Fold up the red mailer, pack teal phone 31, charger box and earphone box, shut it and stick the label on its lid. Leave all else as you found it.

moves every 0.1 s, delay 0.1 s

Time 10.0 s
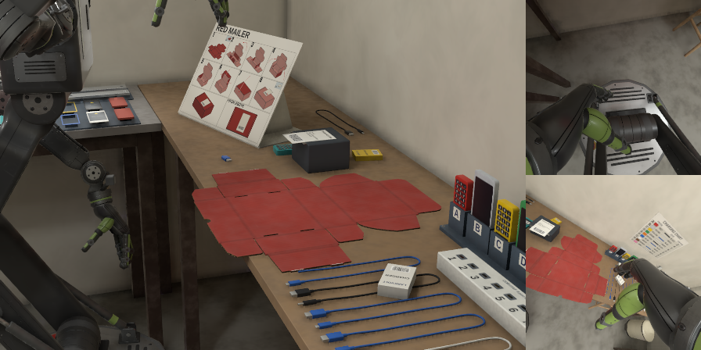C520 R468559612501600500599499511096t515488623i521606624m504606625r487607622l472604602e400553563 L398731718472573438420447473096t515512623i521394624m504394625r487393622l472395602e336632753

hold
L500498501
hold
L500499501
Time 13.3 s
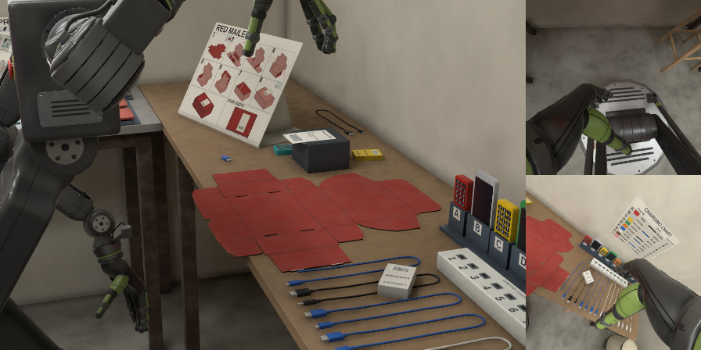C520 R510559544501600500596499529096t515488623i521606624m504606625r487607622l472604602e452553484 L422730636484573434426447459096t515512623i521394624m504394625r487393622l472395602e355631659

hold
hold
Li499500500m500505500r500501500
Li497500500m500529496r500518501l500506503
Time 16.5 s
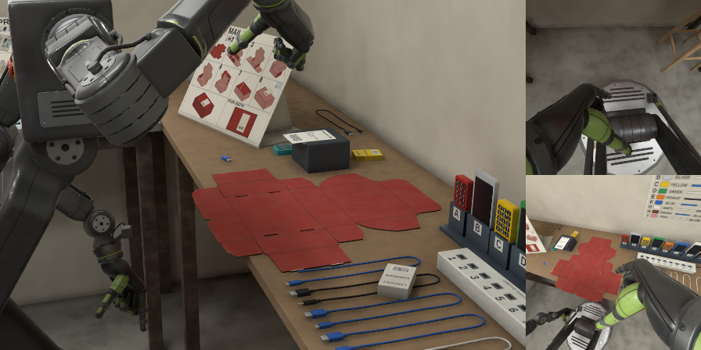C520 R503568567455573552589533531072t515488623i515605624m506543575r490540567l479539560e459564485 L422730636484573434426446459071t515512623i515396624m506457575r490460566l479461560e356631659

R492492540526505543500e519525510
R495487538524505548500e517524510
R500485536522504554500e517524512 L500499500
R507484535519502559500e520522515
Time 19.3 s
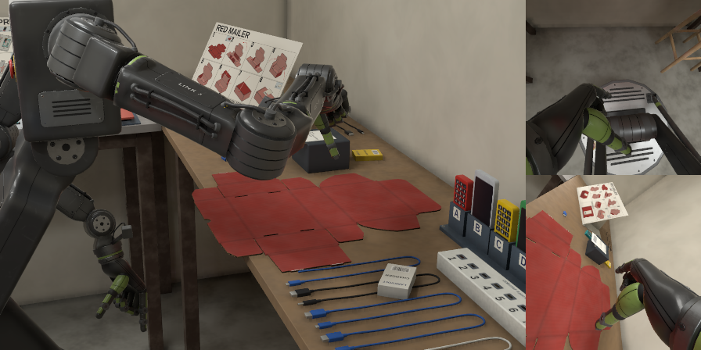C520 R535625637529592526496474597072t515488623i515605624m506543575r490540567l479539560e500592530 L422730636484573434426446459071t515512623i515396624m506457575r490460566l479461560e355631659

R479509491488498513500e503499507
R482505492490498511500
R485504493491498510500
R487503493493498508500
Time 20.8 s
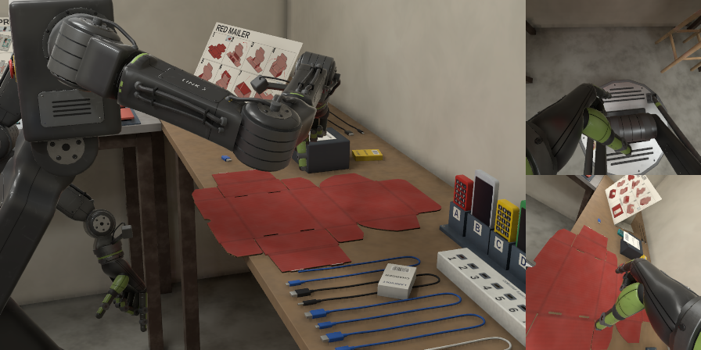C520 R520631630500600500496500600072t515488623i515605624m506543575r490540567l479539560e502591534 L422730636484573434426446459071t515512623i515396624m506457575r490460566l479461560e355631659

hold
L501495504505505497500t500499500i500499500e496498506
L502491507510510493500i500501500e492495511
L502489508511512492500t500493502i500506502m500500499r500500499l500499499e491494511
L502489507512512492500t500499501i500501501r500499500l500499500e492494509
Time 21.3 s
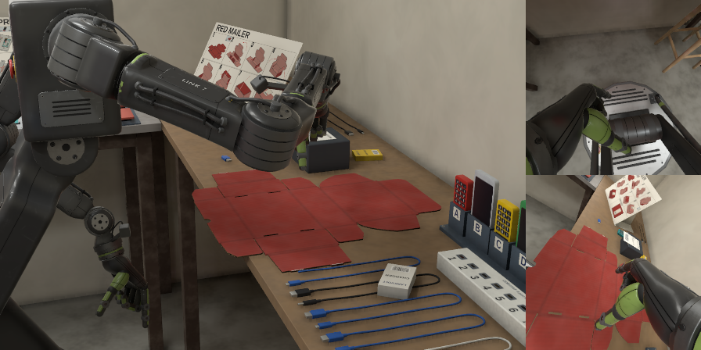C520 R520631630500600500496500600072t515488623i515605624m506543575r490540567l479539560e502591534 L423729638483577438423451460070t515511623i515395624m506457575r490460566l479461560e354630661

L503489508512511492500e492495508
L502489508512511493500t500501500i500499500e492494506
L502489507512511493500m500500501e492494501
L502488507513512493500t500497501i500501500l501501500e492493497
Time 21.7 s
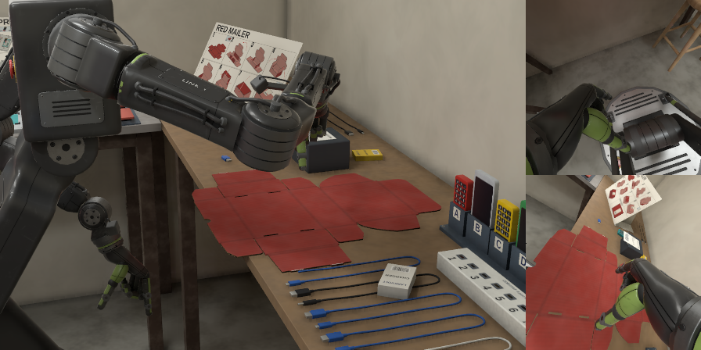C520 R520631630500600500496500600072t515488623i515605624m506543575r490540567l479539560e502591534 L424725642483589458410469469067t515510624i516398625m506457574r490459566l478460560e350628665

L501488508513512493500t500499500i499500500r500501500
L502487509512512492500t500499500i500502500
L502486510511512492500t500499500i500501500
L502485511510512492500i500502500
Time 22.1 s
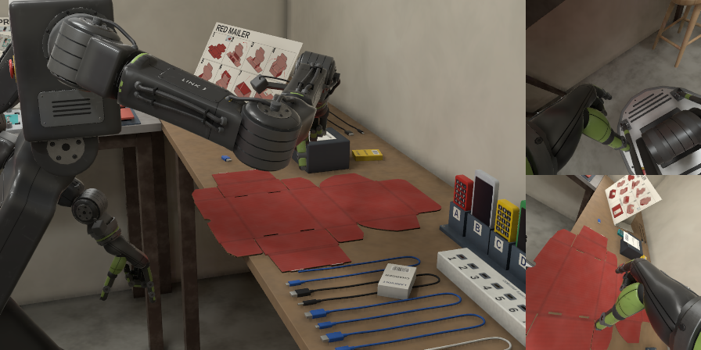C520 R520631630500600500496500600072t515488623i515605624m506543575r490540567l479539560e502590534 L425720646487596476404482479065t515508624i515398625m506457575r490460566l479461560e347625664

L502484511510513491500t500499500
L503482512509513490500t500499500i500502500
L503480513506513490500t500498500i500501500
L503479514505514490500i500502500
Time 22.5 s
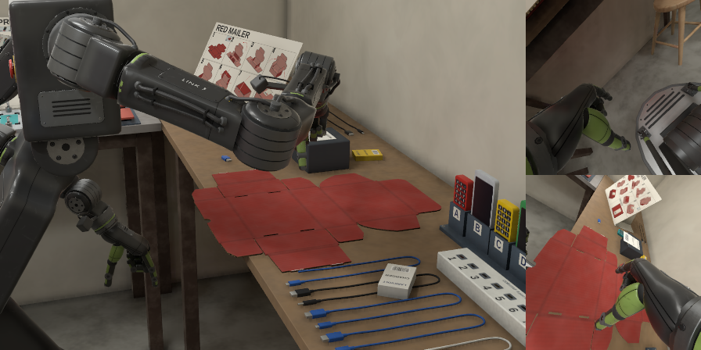C520 R520631630500600500496500600072t515488623i515605624m506543575r490540567l479539560e502590534 L426714651497600493400497496063t515506624i515401625m506457575r490460566l479461560e342621668

L502478515503515490500t500494501i500507501m500500499r500499499l500500499
R500499500 L503477516501515489500t500499500i500501500r500499500l500499500
L504476516498515489500t500493501i500507501r500500499
L504475515497515490500t500498500i500500499r500500501l500500501
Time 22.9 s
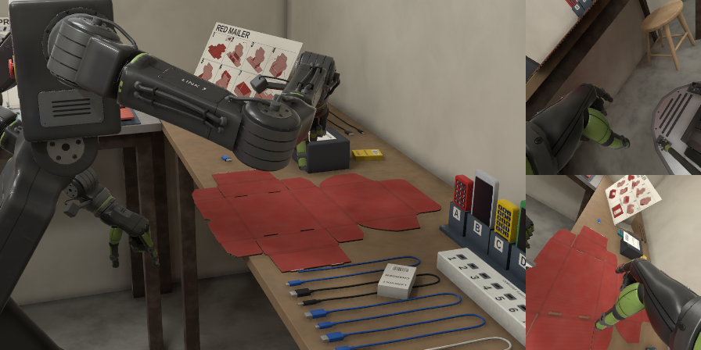C520 R520631630500600500496500600072t515488623i515605624m506543575r490540567l479539560e502590534 L428705657511599499402511518056t515503625i515406626m506457574r490460566l479461559e340615684

L505473515496515490500t500491501i500510501m500500499r500500499l500500499
L506472515495515490500t500499499i500499499m500500501r500500501l500501500
L507470515495515491500t500492500i500509500m500500499r500500499l500500499
L508468514495515492500t500501499i500498499m500500501r500500501l500500501
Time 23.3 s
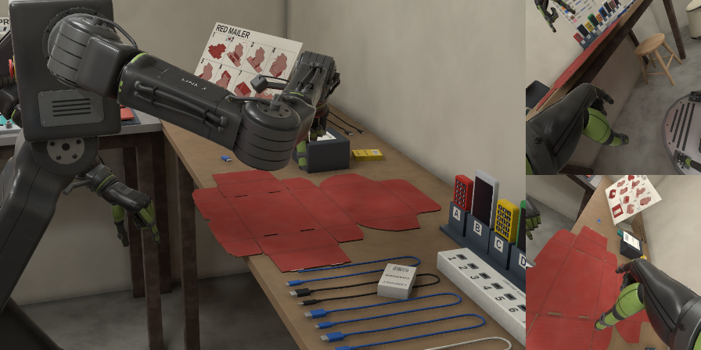C520 R520631630500600500496500600072t515488623i515605624m506543575r490540567l479539560e502590534 L431693664525596490412527538047t515497625i515412626m506456573r490460566l478461559e345606706

L510463512494515492500t500495500i500506500m500500499r500500499l501500500
L513459508495515493500t500502498i500498495m500500501r500500501
L515457503496513496500t500499497i500499499
L517457498498510498500t500493499i500505500m500500499r500500499l500500499
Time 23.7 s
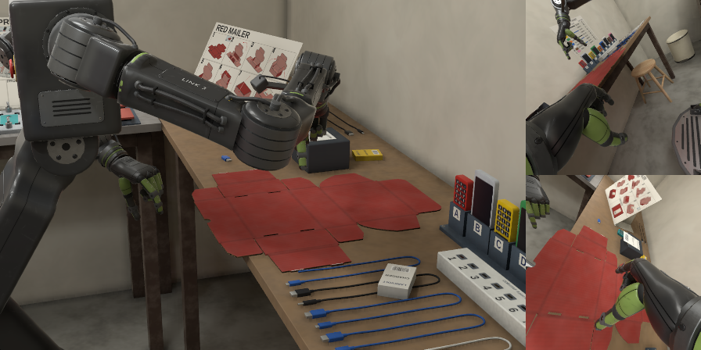C520 R520631630500600500496500600072t515488623i515605624m506543575r490540567l479539560e502590534 L435678669533591476426541554043t516493625i515415625m506457574r490460566l479461559e355593724

L520460491500505500500t500501498i500500497m500500501r500500499l500500501
R499501499t500505501i500496501 L523464485501501501500t500499493i500502492m500500501r499500500
R500509500t500509502i500487503m500500499r500501499l500500499 L528470479502495502500i500499492m500500501r500500501l500500501
R501519502t500503501i500497501 L531477475503490503500t499497491i500502492
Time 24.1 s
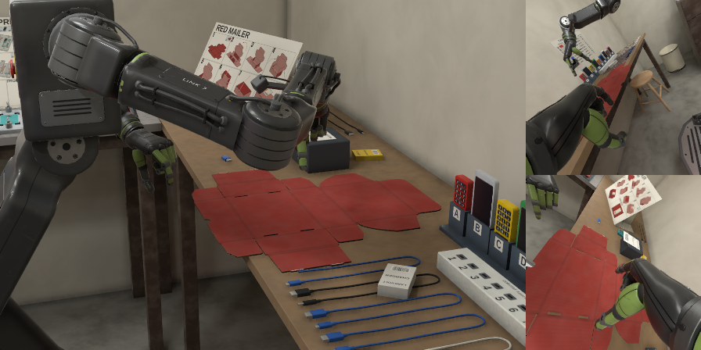C520 R520631630500600500496500600070t515489623i515604624m506543575r490540567l479539560e502591534 L444659666531590471434543561040t516492621i515417620m506457575r490460566l479461560e367584734

R501530504 L531483472503486503500t500495493i500503496e505549484
R502537504 L530489471502483503500t500489498i501509498m500500498r500500498l500500498e499566468
R502541505m500500501 L526494470501482502500t500496495i500502495m500500499r500500499l500500499e499573454
R502543506500500500500 L525497471502482502500t500493498i501507498m500500498r500500499l500500499e502571444
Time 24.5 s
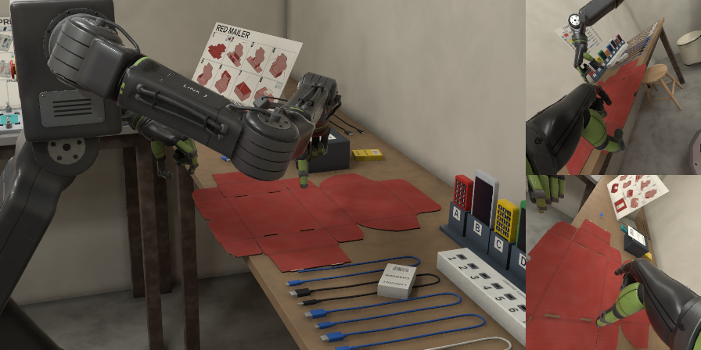C520 R521644632500600500496500600065t515492624i515601625m506543574r490541566l478539559e501596536 L457652655531593480421537549031t516485612i516421613m506457574r490460566l478461560e370602728

R503544505 L521499473502482502500t500504498i500496498m500500501r500500501l501500501e503564435
R503542505 L519500473501481501500t500499500i500503499m500499500r500499500l501500500e502553429
R501534503 L516502474501481500500t500504499i500497498m500500501r500500501l500500501e500541425
R499521501 L513502474501482500500t500496499i500504499r500500499l500500499e498529427
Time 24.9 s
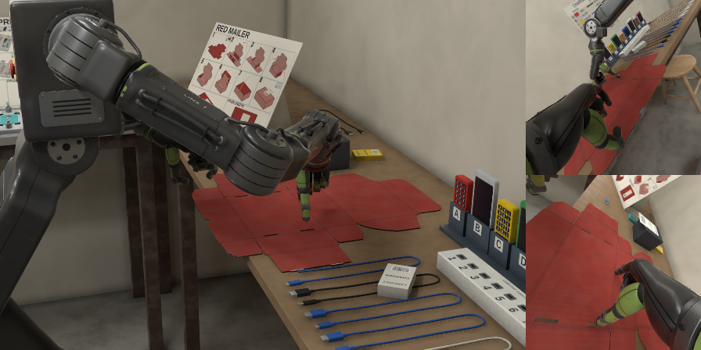C520 R522663634499600500496500600065t515492624i515601625m506543575r490541566l478539559e498604542 L467652644533594490410534526028t515483609i516423610m506456574r490460566l479461559e371630702

R499514498 L508501482500488500500t501500497i500499499r500500501l500500501e502516456
R499514498t500505501i500496501m500500499 L504500493e508506494
Rt500513503i500488503m500500497r500500498l501500498 L503501501500499499500i500499499e511501514
Rt500523504i500479503r500500497 L506504496500494499500t500500499e504504490
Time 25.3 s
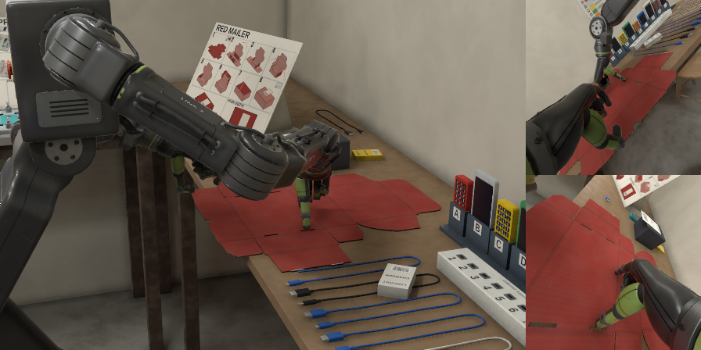C520 R522665635500600501496499600067t515490624i515600625m506543575r490541566l478539559e497606543 L471653636534594496407534510027t516482607i516424608m506456574r490460566l479461560e372637683

Rt500519504i500483503m500500497l501500497 L509508485499487499500t500499500i500501500l500500499e495508455
Rt500516503i500488502m500500497r500500497 L511513479500483498500e497508448
Rt500514503i500490502m500500497r500500497l501500498 L511518479501482497500e503505458
Rt501516503i501488502m500500497l501500498 L511524482501482496500e508503469
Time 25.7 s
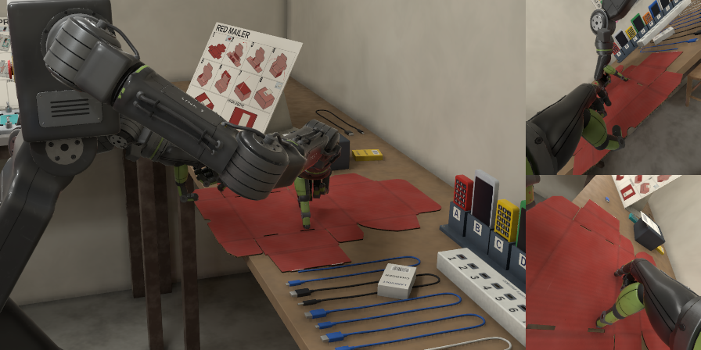C520 R522665636500600502496498600064t515491624i515597626m506544571r490540562l479539556e497606543 L474656631536593502407536495026t516482606i516425608m506456574r490460566l478461560e373640671

Rt501515503i501488502m500500497r500500497l500500498 L511529486501482496500e512503474
Rm500500497l500500498 L508528491500488496500e509503484
Rm500500497r500501497l500500498 L504525496500495498500e504501495
Rt500513503i500490502m500500497l500501498 L501517501
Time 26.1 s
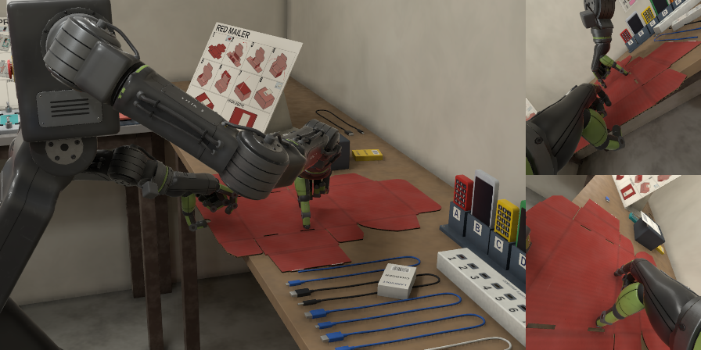C520 R523665636500600502496498600064t515491624i515597626m506544567r490540559l479539554e497606543 L478667625540591512413542474026t516482606i516425608m506456574r490460566l478461559e377641660

Rt500511502i500492501r500501498 L501507502
Rm500501498r500501499l500501499
Rt500516503i500487502r500501499l500501499
Rt500514503i500489502r500501499l500501499
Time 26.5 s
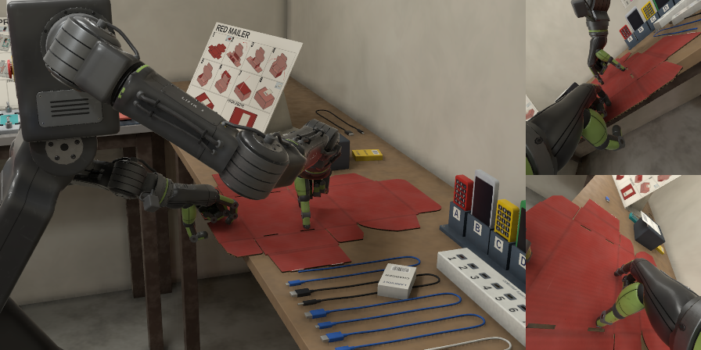C520 R523665636500600502496498600064t515491624i515598626m506544564r490541557l478540552e497606543 L478672625540591513414542473026t516482606i516425608m506456574r490460566l478461559e377641660

Rt500511503i500493502r499501499 L502500501
Rt500508502i500496501
Rt500506501i500498500m500500501r500500501l501500501 L504500502
Rt500510502i500493501m500500502r500500502
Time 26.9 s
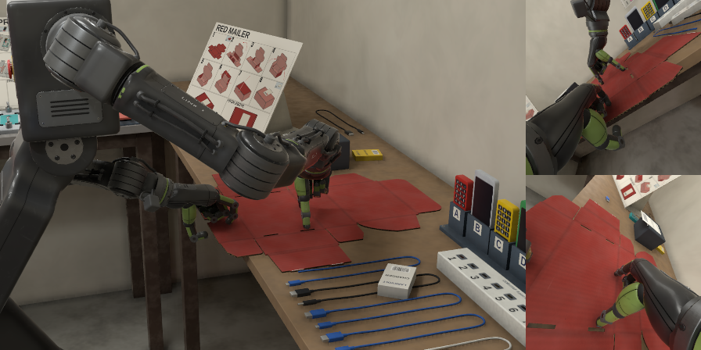C520 R522665636500600501496499600064t515492624i515598626m506545563r490542556l478541551e497606543 L478672625540591513414542473026t516482606i516425608m506456574r490460566l478461559e377641660

Rt500517503i500486502r500500501
Rt500515503i500489502m501500500
Rt500511503i500493502m500500499r500501499l500500499
Rt500507502i500496501
Rt500505501i500498500m500500501r500500501l500500501 L503499503
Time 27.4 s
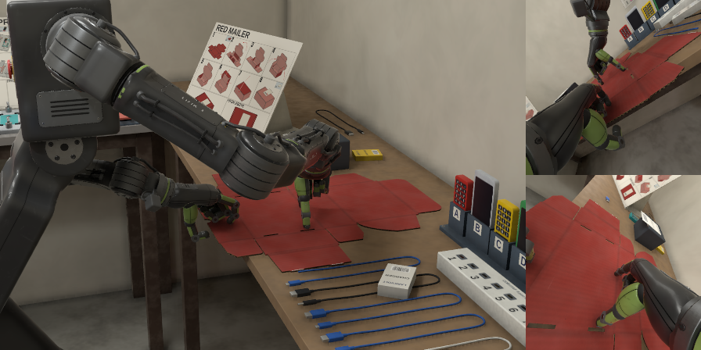C520 R522665636500600501495499600065t515492624i515598626m507545564r490542557l479541552e497606543 L478672625540591513414542473026t516482606i516425608m506456574r490460566l478461559e377641660

Rt500508502i500496501m500500503r500499502l500499502 L506499505
Rt500514503i500491502m500500502 L508499505
Rt501519503i501486502m500500499r500500499l501500500 L509497504
Rr500501498 L507487503500500501500
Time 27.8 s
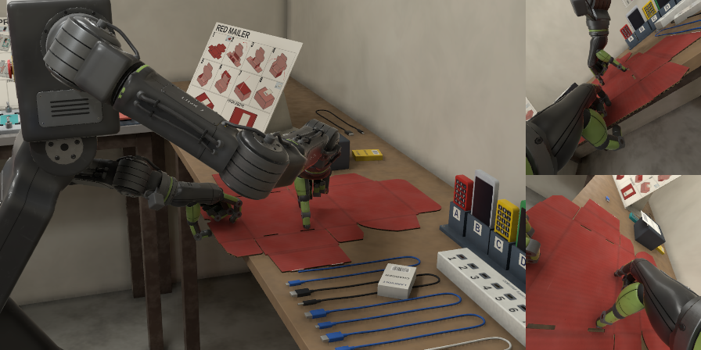C520 R522665636500600502496498600064t515491624i515597626m506545566r490542559l478541553e497606543 L480671626540591513414542473026t516482606i516425608m506456574r490460566l478461559e378642661

Rt501519503i501485502m500500498l500501498 L503478502500500500500
Ri500485502 L501479501502500493500
Rt500514503i500490502 L500484501504500486500
Rt500511502i500494501m500501499r500500499 L500486501505500483500
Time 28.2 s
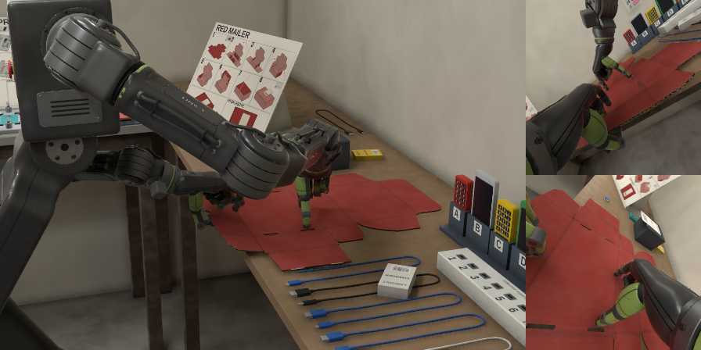C520 R523665636500600501496499600064t515491624i515597626m506545564r490543557l478541551e498605543 L481665627544589514415546474027t517483607i516425608m506456574r490460566l478461559e379642660

Rt500508502i500497501 L502484501505500484500t499498499
Rt500511502i500495501m500500501l501500501 L507482501503500488500
Rt500513503i500493501m500499500l501500500 L512481504502500494500i500501500
Rt500511503i500495501 L517481506501500498500t500492498i501506498m500500499r500500498l501500499
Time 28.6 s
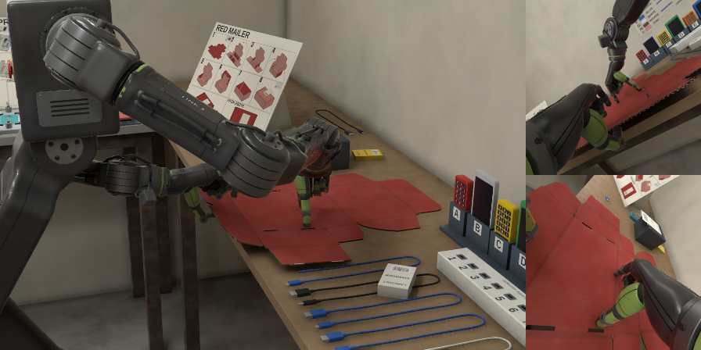C520 R523665636501600500496500600065t515491624i515596627m506545563r490543556l478542551e498605544 L483658627562576520428565477027t517483607i516425608m506456574r490460566l478461559e378641663

Rm500500499 L522482508t501486496i502512496m500500497r500500497l501500497
Rt500509502i500496501 L527488509t501479494i503517493r500500497
Rt500510502i500495501 L530494510t502479494i503514494m500500497r500500497l501500497e523505500
Rt501515503i501490502 L532500510i502508497m500500497r500500497l501499497
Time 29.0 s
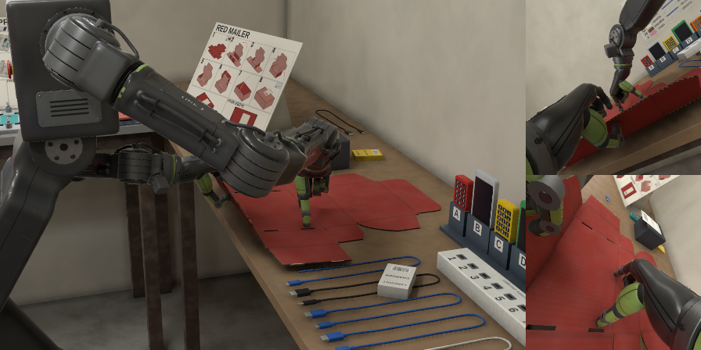C520 R523665636501600500496500600064t515491624i515596626m506545563r490543556l479541551e498605544 L490651629564574520429567478014t517475605i518437604m506456571r490460564l479461557e383643662

Rt501518503i501487502 L532507510499500501500t501494499i500500502m500500497r500500497
Rt501515503i501488502 L529517510499500503500t501493499i500505501m500500497r500500497l500500498
Rt500514503i500489502 L524520509499500504500t501492498i500508499m500500497r500500497l500500498
Rt500513503i500490502 L514515506t502491498i502511497m500500497l500499498
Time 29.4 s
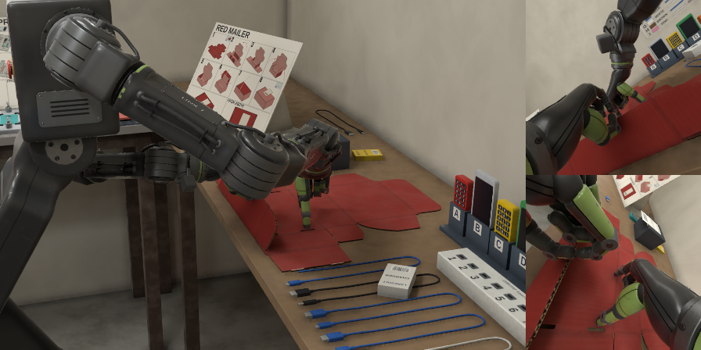C520 R523665636501600501496499600063t515493624i515597626m506545563r490543556l479541551e498605543 L501652633564575520429567478000t518460601i520443602m506456568r490460561l479460554e393644662

L504505502499500503500i502511496l500499499
Rt500517503i500486502 L494497499497500508500t501497499i501506498m500500501r500500501l500500501
Ri500485502 L488493497495500514500t500506502i500497501m500500505r500500502l501501505e498500492
Ri501485502 L486493497495500517500t499511504i498492503r500500506l500501505e505500495
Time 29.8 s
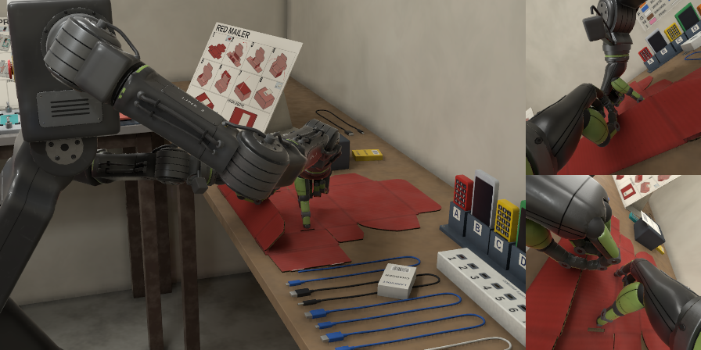C520 R523665636500600501496499600062t515493625i515596627m506545563r490543556l479541551e497606543 L504656634558580518424560476000t518457602i519446605m506456565r491460558l479460552e395644661

Rt501518503 L488496497495500518500i498491503r500500504e513501500
L491499497494500518500t499510505m500500502r500501503e519501502
Rt501517503i501486502 L493501498494500518500t500506503m500500502r500500502l500500502e522500502
Rt500515503i500487502 L494503499494500518500m500500502e523499502
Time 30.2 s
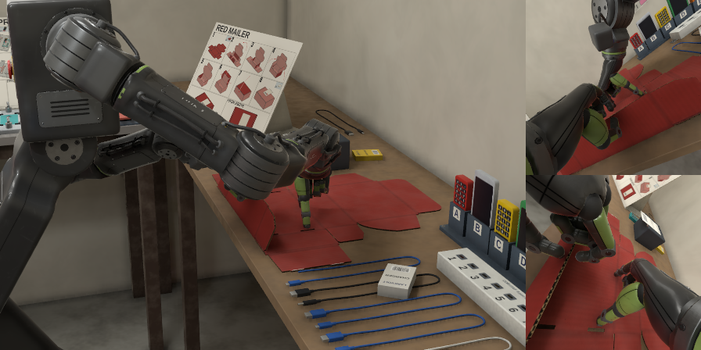C520 R523665636501600502496499600062t515493625i515596626m506545563r490543556l479541551e498606543 L498654632536593511412537472006t517468606i518438608m506457570r491460563l479461557e399645661

Rt500514503i500489502 L494503499495500517500t500500499m500500503r499499502l500500502e523498502
Rt500513503 L495501499496500513500t501494497i501504498m500500502r499499500l501500500e519498503
L497500500497500509500t501493497i501505498m500500499r500499499l500500499e515499503
Rt501516503i501486502 L498501500498500508500r500500498l500500498e512499503
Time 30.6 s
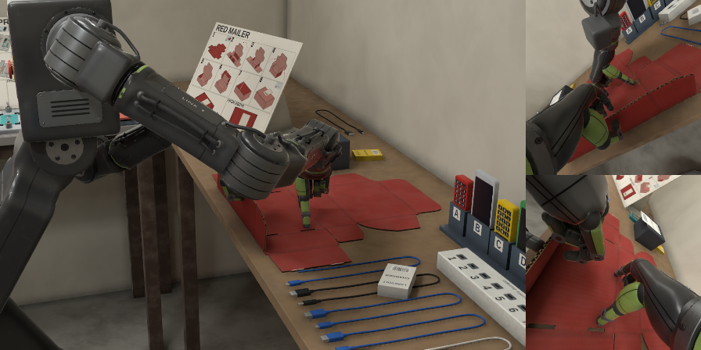C520 R523665636500600502496498600062t515494624i515596627m506545563r490543556l479541551e497606543 L493656630513599504405514471008t518470607i518438607m506457573r490460565l479461559e408644662

Rt501517503i501486502 L498501500498500507500t500495498i500503499m500500497r500500497l500500498e511499502
L498500500498500506500t500495498i500503499l500499498e510498503
Rt500518503 L498500500498500506500t500495498i500503499m500500498
Lt500495498i500504499e506499502
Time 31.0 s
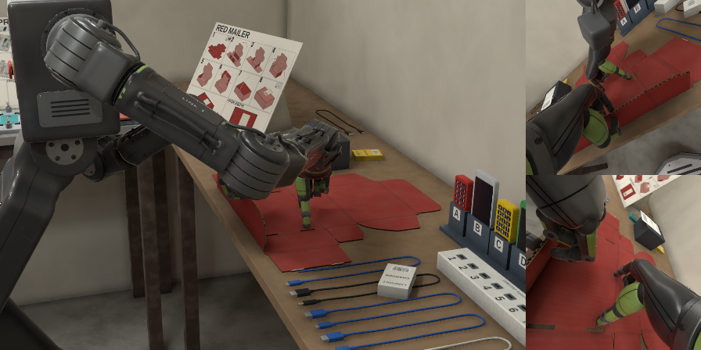C520 R523665636500600502496498600062t515493625i515596627m506545563r490543556l479541551e498606543 L491656630503600501405503470000t518464605i519443606m507457570r490460562l478460557e412644663

Lt500495498i500504499r500499499l501500499
Rt500517503i500486502 Lt501494498i501504499
Lt501493498i501505499
Lt501493497i501506498m500499499r500500499
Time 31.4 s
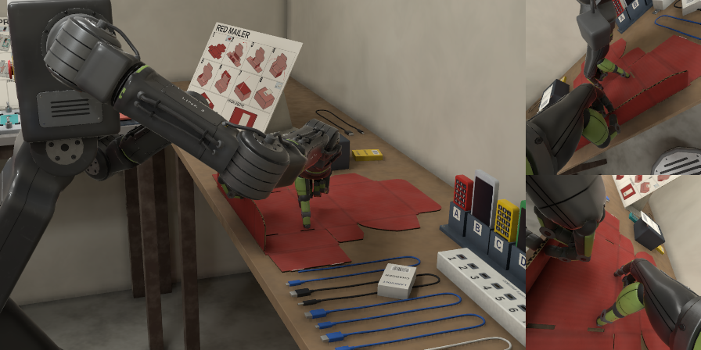C520 R523665636500600501496499600062t515493625i515596627m506545563r490543556l479541551e497606543 L491656630500600500404500470000t518461604i519446605m507457569r490459561l479460556e414643664

Lt501491496i501507497l500500499
L501501501t501490495i501508496
Li502509495
R499512496t501520503i501481502 Lt501489494m500500499
R501503494t501531503i502470501 Lt501488493i502510494r500499499
R503494493t502540501i503461498 Li502511494l500500499
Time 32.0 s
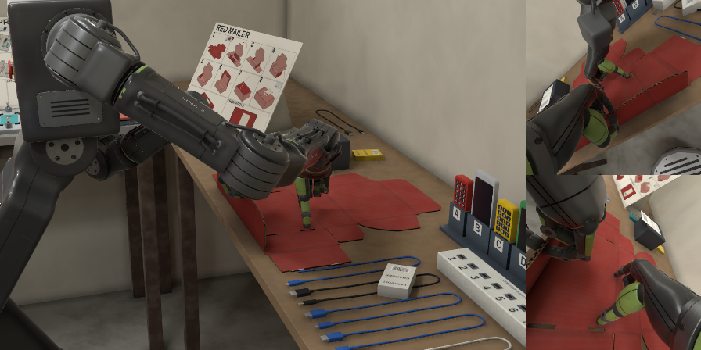C520 R523665636500600501495499600058t515496625i514594627m506545563r490543556l479541551e497606543 L491656629500600500404500470000t518461605i519446606m507456568r490459561l479460555e414643663

R506495491498499500500t502540497i504460493 Lt501487493
R508498491500498500500t502528494i503476492 Li502512493m500500499
R509498491500498500500t499468498i498536501m500499508r500498507l500498506 Lt502486492r500500499
R508499491500498500500t498463500i496541504m500499512r500498510l500498509 Lt502485491i502513491
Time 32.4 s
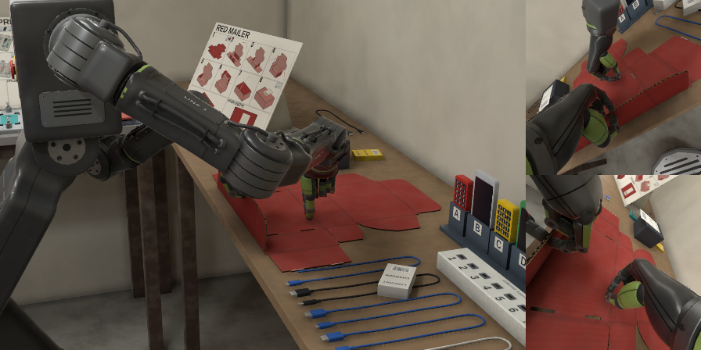C520 R525664632500600500494500600000t517539624i519551622m506545563r490543556l479541551e498604541 L492656630500600500405500470000t518461605i520446607m507456567r490458560l478460554e414643663

R508499491500497500500
R508501491500497500500t500491497i499506496
R509500491500498500500t500504500i500497500m500500501l501500500 Lt503484490i503514490m500500499r500500499l500499499
R509500491500498500500t501519499i501483500m500500497r500500497l501500498
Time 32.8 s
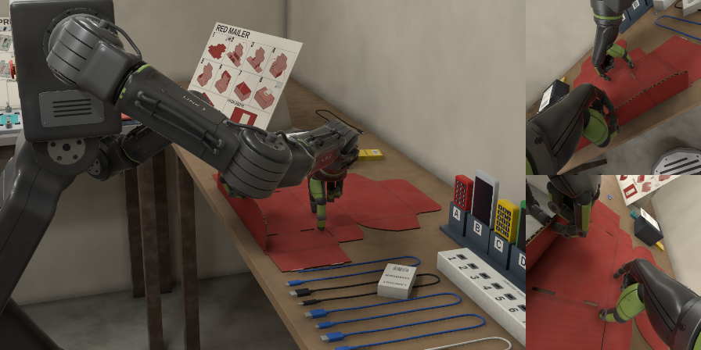C520 R529664628500600500490500600049t515503624i515590625m506544574r490541566l478539560e498604540 L492656630500600500405500470000t518460605i520446607m507456566r490458559l478460554e414643663

R509500491500498500500t500502495i500497495m500500499r500499500l500499500 Lt503483489i503515489
R508501491500498500500t500504498i500496499r500499500l500499500
R508501491500498500500t501512499i501487498m500500498r500500499l500500499 Lt503482488i504516488m500500499r499499499
R508500491500498500500t500496497i500501492m500500501r500500501l500500501
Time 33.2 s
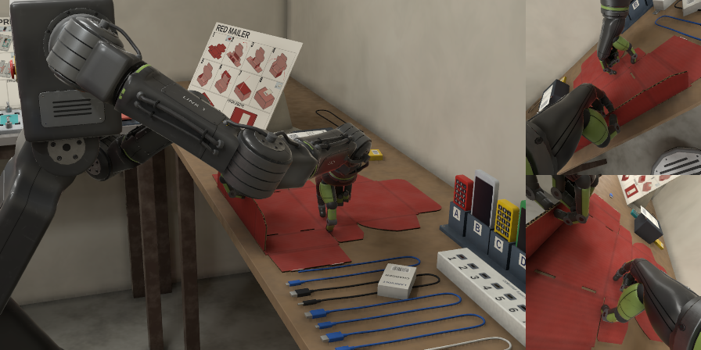C520 R534665623499600500487500599035t515513622i515582623m506544573r490540565l479539559e498604540 L492656630500600500405500470000t518460605i519446607m507456565r490458558l478459553e414643663

R509500491499498499500t500493494i500505492 Lt503481487i504517487l501500499
R509501492499498499500t499493489i499509491l500500501
R509501492500497500500t499500491i500500493 Lt503480486i504518486m500499499r500500499
R508500492t500504491i500497492
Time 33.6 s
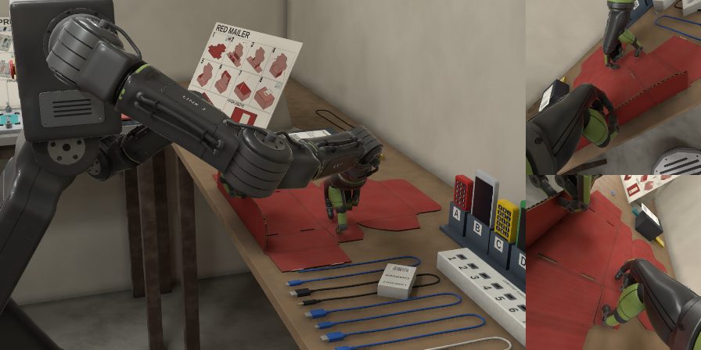C520 R538665619500600500484500599036t516512614i515582614m506544574r490540566l479539560e498603540 L491656630500600500405500470000t518460605i519446607m507456565r490457557l479459552e414643663

R508500491500498500500t501506494i501496495 Lt504479485i505519485l500499499
R509500491500498500500i501496498
R509500491500498500500t501504498i501495500
R508501492500498499500t500504499i500497499
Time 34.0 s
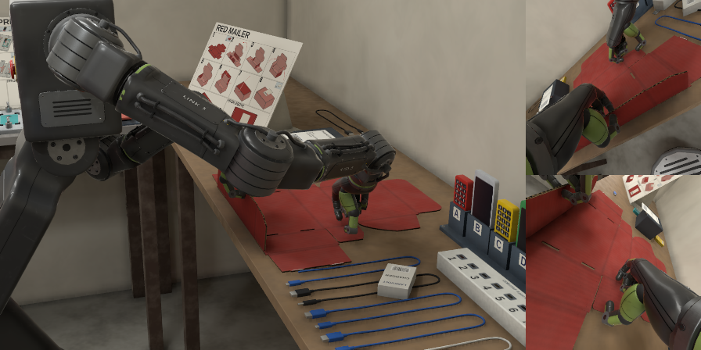C520 R542666615499600500480500598027t516518607i516576608m506544574r490540566l479539560e498603541 L491656630500600500405500470000t518460605i519446607m507455564r490458557l478458551e414643663

R504506495t500510498i501492497m500500498r500501498l500501498
R500510499499499500500t500502500i500499500m500500501r500501500l501500500
R499512500t500505499i501493499m500500499r500500499l501500499
R499511501t500496501i500502502m500500501r500500501l500500501 Le502500504
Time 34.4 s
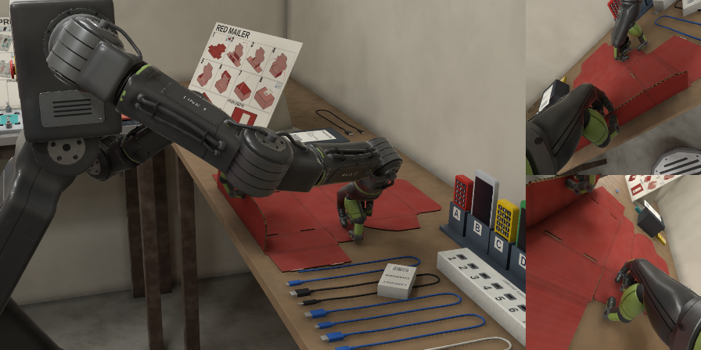C520 R544668613500600500479500598017t516524605i517570606m506544573r490540565l479539559e498604542 L491656630500600500405500470000t518460605i519446607m507455564r490457557l478458551e414643663

Le512497519
R498507500i499505502l500500501 Le523493533
Rt500497502i499506502 Le529489537
Rt499496503i498507503 L501502501e530486536
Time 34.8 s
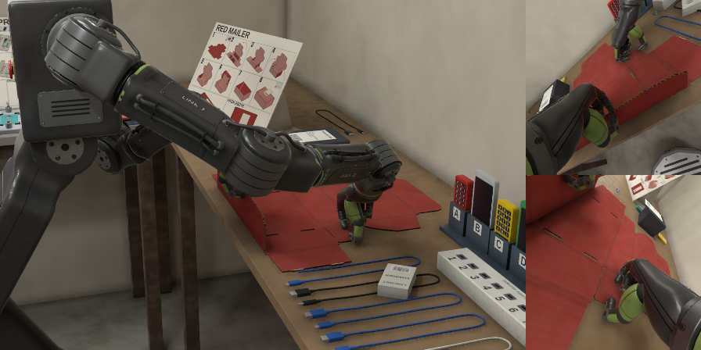C520 R544670614500600500479500598019t517523605i517569606m506544574r490540566l479539560e498604543 L491656630501600500404501470000t518460605i519446607m507455564r490457557l478458551e419642671

Ri498507503 Le531483534
Le531480531
Ri498507504 Le531477528
Rt499496503 Le530475525
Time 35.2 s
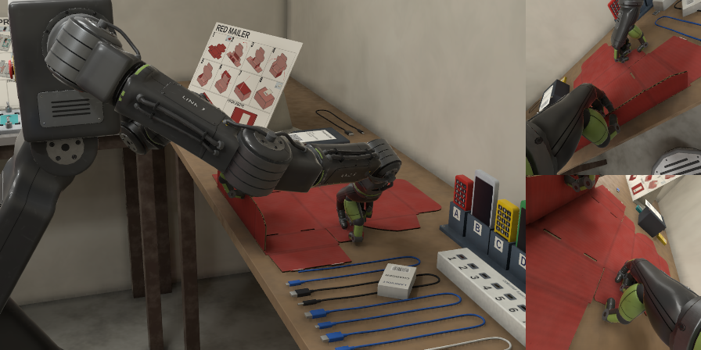C520 R544669614500600500478500598020t517522605i517571606m506544574r490540566l479539560e498604543 L491656630501600500405501470000t518460605i519446607m507455564r490457557l478458551e432635684

Le530473522
Ri498507504 Le530470519
Le529468517
Ri498508504 L500502500e529466514
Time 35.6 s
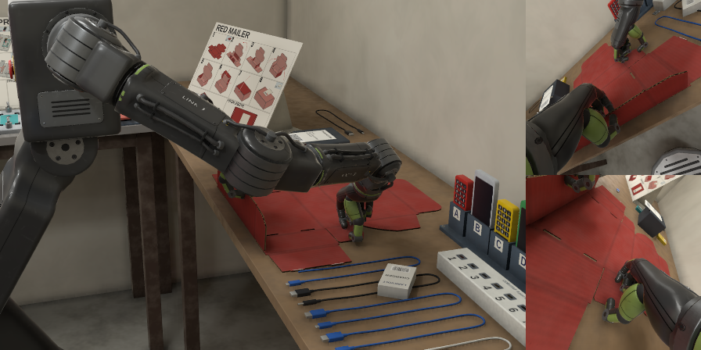C520 R544669614500600500478500598021t517522606i517572607m506544574r490540566l479539560e498604543 L491656630501600500405501470000t518460605i519446607m507455564r490457557l478458551e445623694

Rt499495503 Le528465510
Le527464507
Ri498508504 Le526462504
Rt499495502 Le525461501
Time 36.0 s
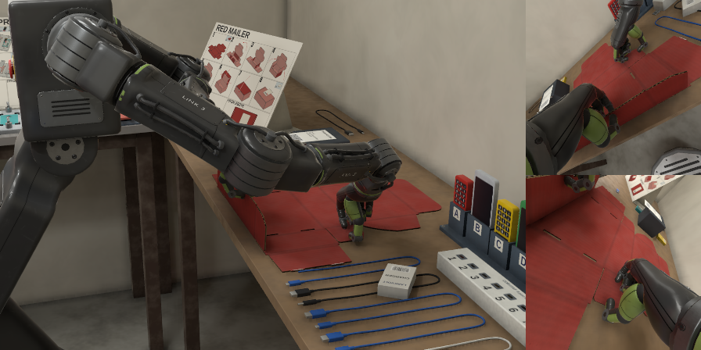C520 R544669614500600500478500598021t517522607i517572607m506544574r490540566l479539560e498604543 L491656630501600500405501470000t518460605i519446607m507455564r490457557l478458551e457609698

Ri498508504 L500500501499500502500e523459499
L505488503498500507500e515465503
Ri498509504 L511473505497500511500e507471509
L516465506496500513500e504473510
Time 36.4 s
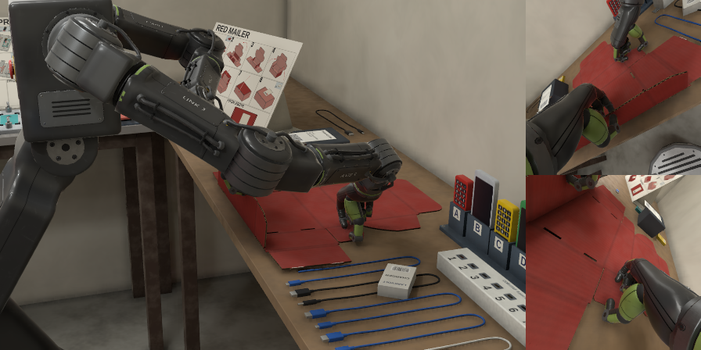C520 R544669614500600500478500598022t517521607i517572607m506544574r490540566l479539560e498604543 L492652630494600498405494470000t518460606i519446607m507455564r490457557l478458551e466593698

L518465506496501514500
L522466507496500514500
Rt499499500i500500501 L525468507495500514500
Rt500504499i501495499m500500497r500500498l500500498 L528471508495500513500
